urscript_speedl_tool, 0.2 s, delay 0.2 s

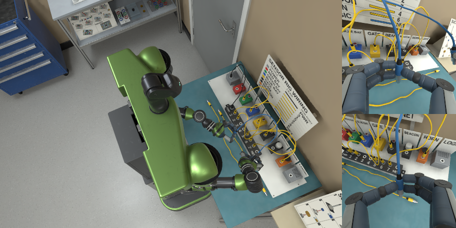R 292 1389 308, 45 78 45, 72 -2 -69, 7, tips 0 -10 124, 12 14 130, -12 14 130. L 220 1408 460, 91 42 -5, 3 -19 -98, 7, tips 0 12 125, 12 -13 129, -12 -12 130. Base. Camera 2434, -10 92 39, 99 11 0

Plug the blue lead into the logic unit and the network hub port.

speedl(in_tool([0.004, 0.131, 0.033, -0.06, 0.40, 0.08]), a=5) # right
rq_move(255) # right
set_thumb([0.000, 0.000, 0.000]) # right
set_index([0.000, 0.000, 0.000]) # right
set_middle([0.000, 0.000, 0.000]) # right
speedl(in_tool([-0.052, 0.129, 0.118, 0.75, 0.42, 0.03]), a=5) # left
rq_move(255) # left
set_thumb([0.000, 0.000, 0.000]) # left
set_index([0.000, 0.000, 0.000]) # left
set_middle([0.000, 0.000, 0.000]) # left
set_base([0.000, 0.000, 0.00])
